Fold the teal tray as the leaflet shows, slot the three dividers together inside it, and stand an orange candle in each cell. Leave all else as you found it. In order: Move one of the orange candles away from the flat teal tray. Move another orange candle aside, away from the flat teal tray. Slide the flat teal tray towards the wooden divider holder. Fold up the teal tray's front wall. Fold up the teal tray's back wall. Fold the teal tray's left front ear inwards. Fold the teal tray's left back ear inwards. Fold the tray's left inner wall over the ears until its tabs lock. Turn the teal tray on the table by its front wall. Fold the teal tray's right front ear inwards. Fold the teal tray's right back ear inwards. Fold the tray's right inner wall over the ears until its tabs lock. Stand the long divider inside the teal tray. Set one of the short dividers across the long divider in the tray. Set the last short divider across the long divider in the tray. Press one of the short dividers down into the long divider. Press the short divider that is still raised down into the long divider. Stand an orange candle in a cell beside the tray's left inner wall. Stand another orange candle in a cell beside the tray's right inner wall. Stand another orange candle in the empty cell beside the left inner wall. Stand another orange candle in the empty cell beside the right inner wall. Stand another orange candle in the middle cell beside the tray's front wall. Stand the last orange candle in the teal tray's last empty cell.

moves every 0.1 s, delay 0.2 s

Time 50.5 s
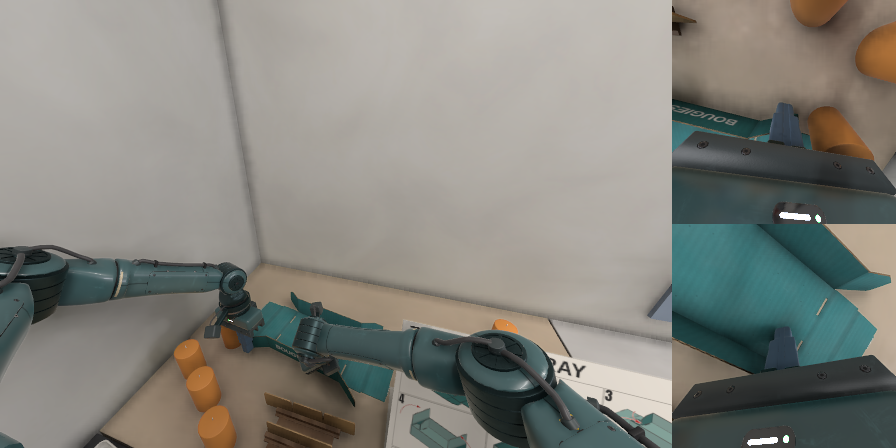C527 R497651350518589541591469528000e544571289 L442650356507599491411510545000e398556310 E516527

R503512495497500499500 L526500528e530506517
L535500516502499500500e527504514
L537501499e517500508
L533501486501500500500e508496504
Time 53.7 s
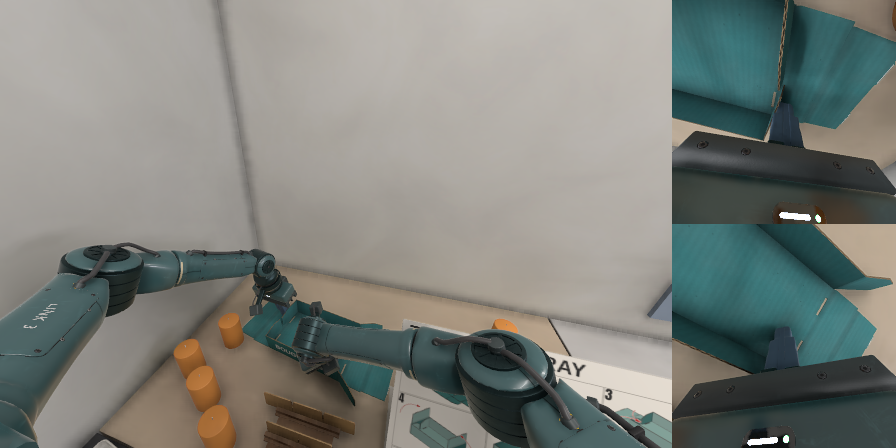C527 R497651350518589542590468529000e544571289 L464649383518597515412510546000e415561319 E516527

L522498509
L510493508498500501500
L501481506
L495470503
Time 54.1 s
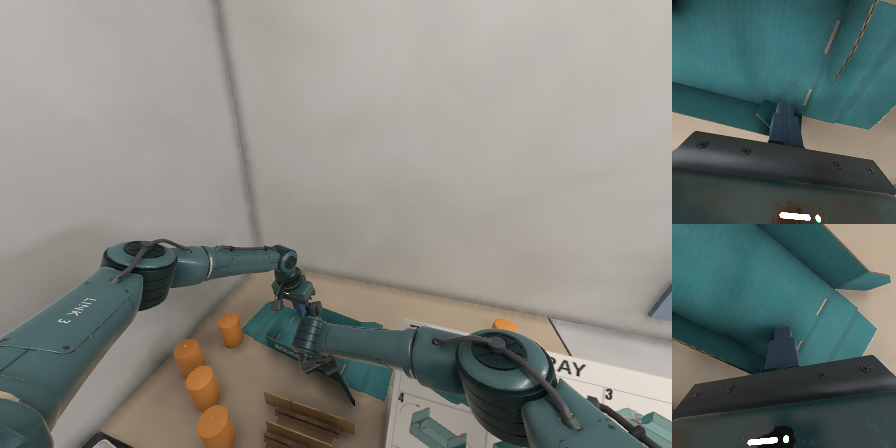C527 R497650350518589542590468529000e544571289 L474648383516598509412510546000e426561323 E516527

L487472502500500501500
L480481503500500503500
L468492505499500507500e491491498
L456500506499500509500e490494497
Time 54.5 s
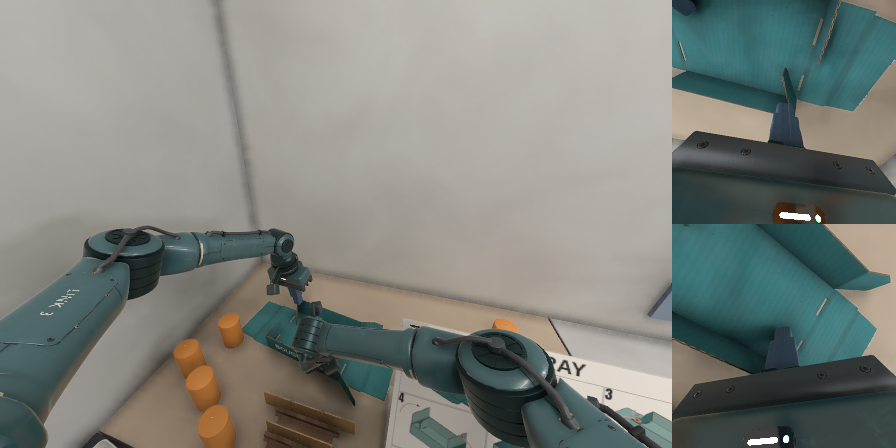C527 R497650350518589542590468529000e544571289 L471637384514599509411509546000e423556323 E516527

L449503507499499510500e490497497
L446504508499499511500e492499497
L449506508499500510500e494500497
L453510506499500510500
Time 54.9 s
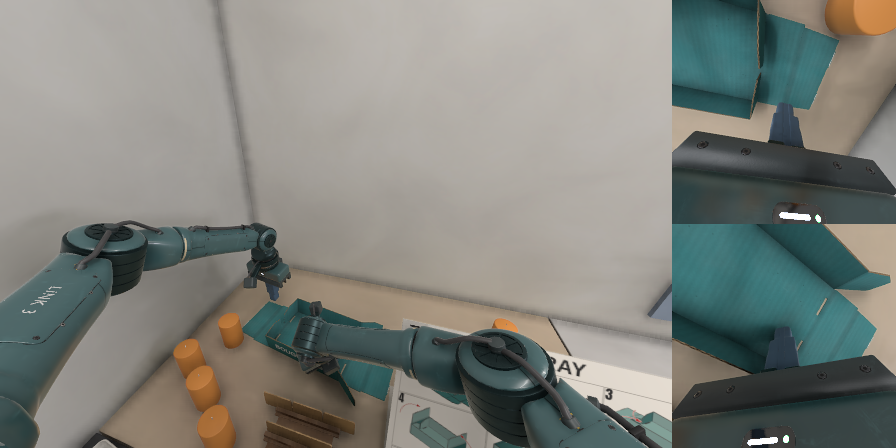C527 R497650350518589542590468529000e544571289 L451636387500600508411497545000e419553321 E516527

L466518505499499507500
L481527503
L493532502
L499531501499500500500
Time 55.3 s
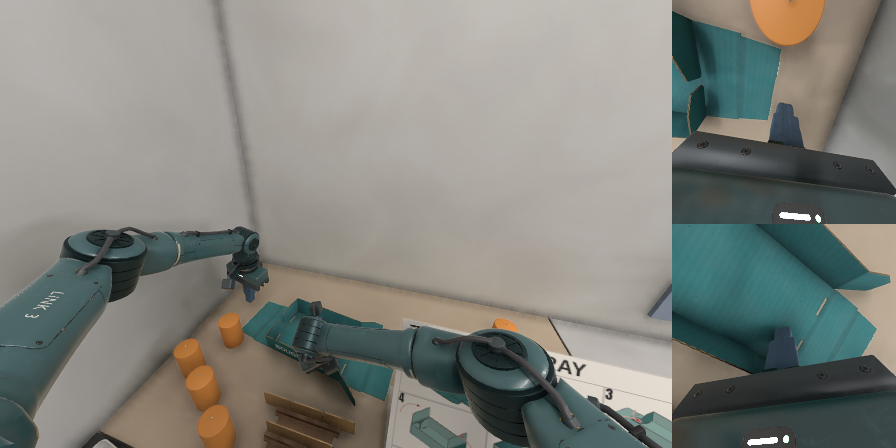C527 R497650350518589542590468529000e544571289 L434642389489599506411487545000e417555321 E516527

L502524500499500499500
L502515500
L501508501
hold
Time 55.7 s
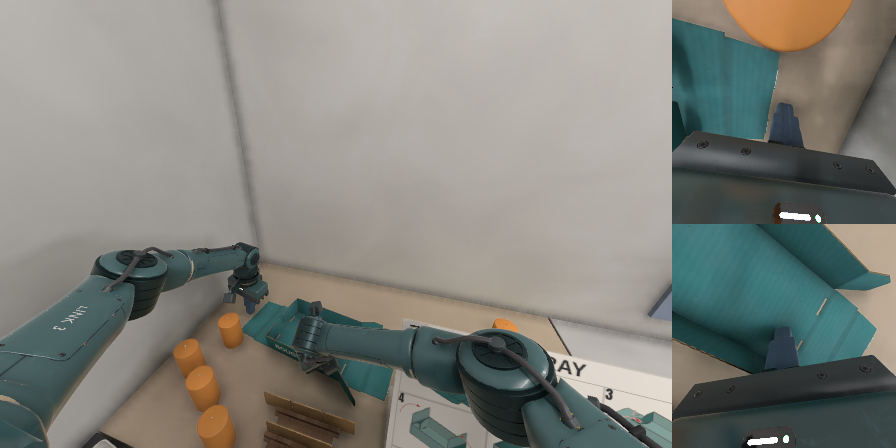C527 R497650350518589541590468529000e544571289 L433653389490599505411488545000e422564321 E516527

hold
hold
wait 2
R503512496 L504504499498504497500
R503512497 L506503498497508495500
